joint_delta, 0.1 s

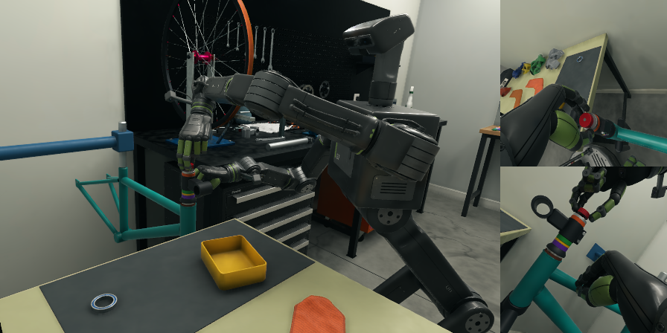R joints 13 31 -28 117 -164 29 -160, 526 -94 18, 63 36 -69, 61 33 72, 0, tips 15 42 124, 21 51 126, 4 50 125, -12 51 122, -28 53 109. L joints 109 -10 -106 56 92 -114 138, 525 -7 145, 2 0 -100, -18 -98 -1, 31, tips 14 -24 124, 24 -70 125, 6 -69 125, -10 -42 59, -22 -41 54. Torso joints 350. Base. Camera 414 896 414, -6 -96 -28, -100 5 6

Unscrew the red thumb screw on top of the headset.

R500500500501500501500500t501503500i499496499m500499500r500500500l500501500 L513579530668417580376501t501501500i500499500m500500500r500501504l501501504 B500500500
